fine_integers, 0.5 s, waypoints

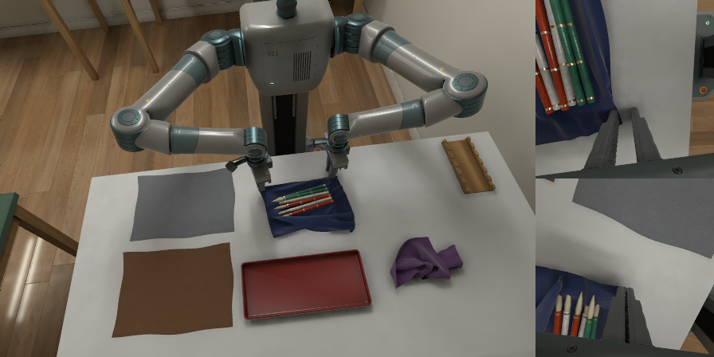R 477 -152 910, 0 0 -100, -98 -21 0, 2. L 433 107 875, -2 0 -100, -99 -10 2, 20. Base. Camera 1057 -133 1934, -51 1 -86, 11 99 -6
47718,-15235,90976,24446,-19727,-5,167,43252,10699,87504,23241,-20947,-324,2014,0,0,0

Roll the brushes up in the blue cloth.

47719,-15234,90993,24437,-19731,-6,0,41247,10441,87131,23429,-20607,-407,1970,-1,-2,-1
